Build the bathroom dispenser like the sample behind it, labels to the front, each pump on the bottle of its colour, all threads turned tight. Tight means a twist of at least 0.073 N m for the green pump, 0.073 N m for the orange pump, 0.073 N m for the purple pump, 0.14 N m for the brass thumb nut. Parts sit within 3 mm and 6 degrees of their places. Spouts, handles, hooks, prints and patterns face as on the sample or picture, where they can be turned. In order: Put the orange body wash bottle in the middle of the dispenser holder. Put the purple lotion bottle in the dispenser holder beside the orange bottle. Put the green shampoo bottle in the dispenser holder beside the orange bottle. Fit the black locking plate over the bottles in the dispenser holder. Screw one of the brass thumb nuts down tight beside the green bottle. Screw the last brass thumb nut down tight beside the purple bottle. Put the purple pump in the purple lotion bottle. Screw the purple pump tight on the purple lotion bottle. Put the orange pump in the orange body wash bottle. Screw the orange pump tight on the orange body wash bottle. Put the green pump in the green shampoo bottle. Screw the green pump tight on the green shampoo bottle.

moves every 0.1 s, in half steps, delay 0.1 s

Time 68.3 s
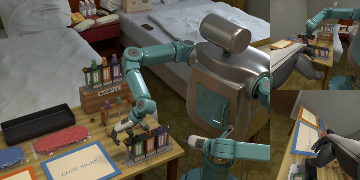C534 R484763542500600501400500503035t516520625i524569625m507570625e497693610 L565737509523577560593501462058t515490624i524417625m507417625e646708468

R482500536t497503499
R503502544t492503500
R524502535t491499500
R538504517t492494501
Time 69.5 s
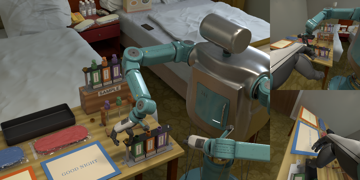C534 R483763542500600500400500502038t516517625i524571625m507571625e497693611 L565737509523577560593501462058t515490624i524417625m507417625e646708468

R483502538t498507499
R501502544t494506499
R523504538t491501500
R539504519t492496501
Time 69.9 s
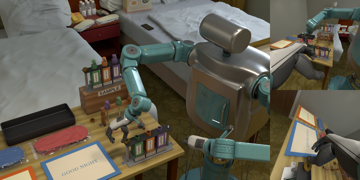C534 R480763547499600500400499503026t520529623i524571625m507571625e495692616 L565737509523577560593501462058t515490624i524417625m507417625e646708468

R542504497t494493502
R535502476t498492502
R518500466t501493501e512498466
R497500460t504495501e512498468
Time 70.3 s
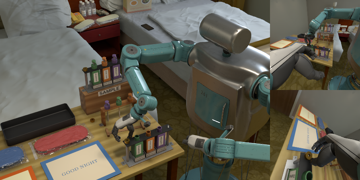C534 R488764547499600501400499502032t509523624i524571625m507571625e496693613 L565737509524577560593501462058t515490624i524417625m507417625e646708468

R478500468t505498500e508500481
R464500486t506502500
R463500507
R467500526t502507499
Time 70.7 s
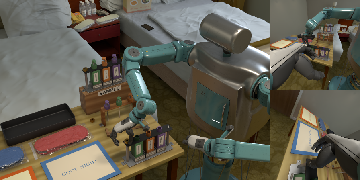C534 R484764542500600501400500502039t514516625i524571625m507571625e497693610 L565737509523577560593501462058t515490624i524417625m507417625e646708468

R480502531t499507499
R489502522t494507499
R497502512t491504499
Rt492501500
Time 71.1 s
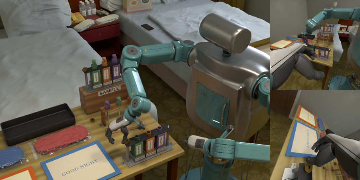C534 R479764546499600500400499503030t519525624i524571625m507571625e496693614 L565737509523577560593501462058t515490624i524417625m507417625e646708468

Rt493499500
hold
Rt497496500
hold
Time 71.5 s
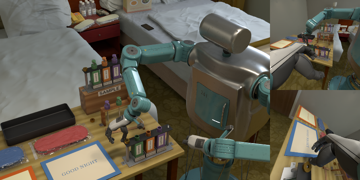C534 R480764546499600500400499503028t513527624i524571625m507571625e495693615 L565737509523577560593501462058t515490624i524417625m507417625e646708468

Rt499495501
R505500505t499494501
R507500509t500493501
R507500511
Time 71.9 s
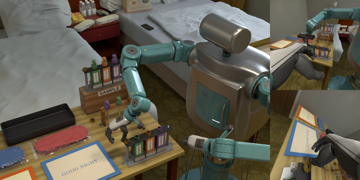C534 R480764547499600500400499503029t513527624i524571625m507571625e495693615 L565737509524577560593501462058t515490624i524417625m507417625e646708468

R509502509t501492501
R509502509t501492501
R511502509t502491501
R513500506
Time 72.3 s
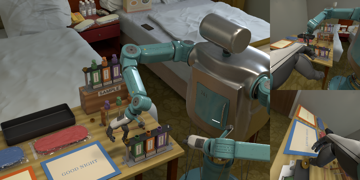C534 R481764549499600500400499503030t513526624i524571625m507571625e495693617 L565737509523577560593501462058t515490624i524417625m507417625e646708468

R515500504t503492501
R514500502
R514500500t504495501
R512498499t504497501
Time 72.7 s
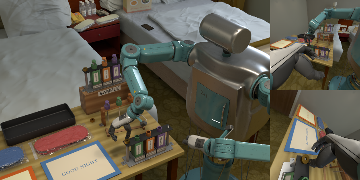C534 R484764550500600501400500502037t514519625i524571625m507571625e495693618 L565737509523577560593501462058t515490624i524417625m507417625e646708468

R512498497t504499501e503494492
R511500495t503501500e503494492
R511500493t503503500e503496492
R509500493t502504500
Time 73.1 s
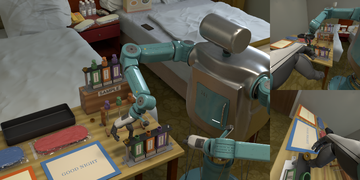C534 R486764550499600500400499502039t515517625i524571625m507571625e495692616 L565737509523577560593501462058t515490624i524417625m507417625e646708468

R507500493t501505499
R507500491t501505499
R507500489t501505499
R505500487
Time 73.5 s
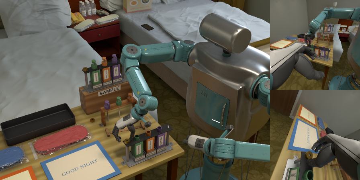C534 R488764548500600501400500502035t516521625i524571625m507571625e496692614 L565737509523577560593501462058t515490624i524417625m507417625e646708468

R503500488t501504500
R498500486
R496500486
R496500486t501505499
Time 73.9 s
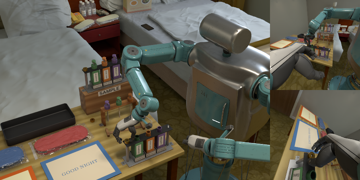C534 R488764546500600501400500502034t515521625i524571625m507571625e496693612 L565737509523577560593501462058t515490624i524417625m507417625e646708468

R495500489
R493500491
R489500491t501505499
R487500494
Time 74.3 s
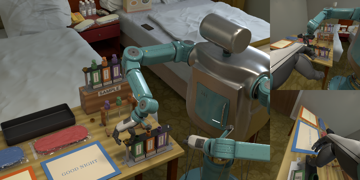C534 R487764543500600500400500502033t516522624i524571625m507571625e497693610 L565737509523577560593501462058t515490624i524417625m507417625e646708468

R487500495
R488500497t499504499
R488502499
R488502499t497503499
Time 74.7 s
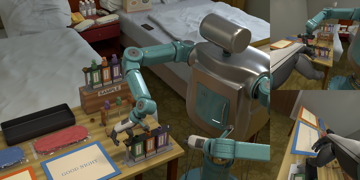C534 R485764542500600500400500503032t517524624i524571625m507571625e497693610 L565737509523577560593501462058t515490624i524417625m507417625e646708468

R486500502t497502500
R488500503
R489500507t497501500
R491500509t496500500
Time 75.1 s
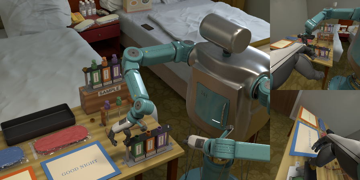C534 R483764542500600500400500503030t517525624i524571625m507571625e497694610 L565737509523577560593501462058t515490624i524417625m507417625e646708468

R491500511
R493500511t495499500
R494500513t495498500
R498502514t495496500
